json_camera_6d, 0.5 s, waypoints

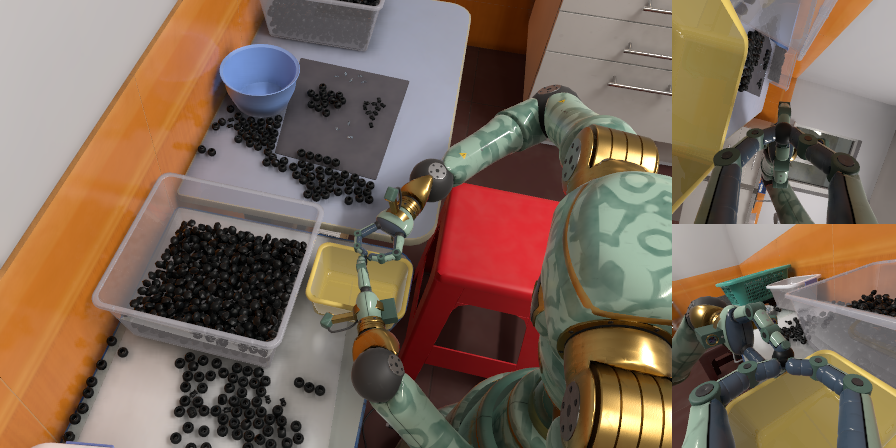R 41 49 924, -61 67 -41, -77 -40 49, 2, tips 0 -7 85, 0 6 85. L 37 57 919, -9 -76 64, -18 -62 -76, 2, tips 0 6 95, 0 -7 96. Camera 1604, 3 -61 -79
{"right": {"position": [0.041, 0.049, 0.924], "rotation": [-0.169, -0.620, -0.766, -0.772, -0.400, 0.494], "gripper": 0.002, "thumb": [0.000, -0.007, 0.085], "index": [0.000, 0.006, 0.085]}, "left": {"position": [0.037, 0.057, 0.919], "rotation": [-0.980, 0.180, 0.081, -0.177, -0.619, -0.765], "gripper": 0.002, "thumb": [0.000, 0.006, 0.095], "index": [0.000, -0.007, 0.096]}}

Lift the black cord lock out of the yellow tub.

{"right": {"position": [0.043, 0.047, 0.926], "rotation": [-0.169, -0.620, -0.766, -0.773, -0.400, 0.493], "gripper": 0.000, "thumb": [0.000, 0.004, 0.077], "index": [0.000, -0.009, 0.076]}, "left": {"position": [0.036, 0.058, 0.918], "rotation": [-0.981, 0.181, 0.070, -0.170, -0.631, -0.757], "gripper": 0.000, "thumb": [0.000, -0.006, 0.089], "index": [0.000, 0.013, 0.085]}}
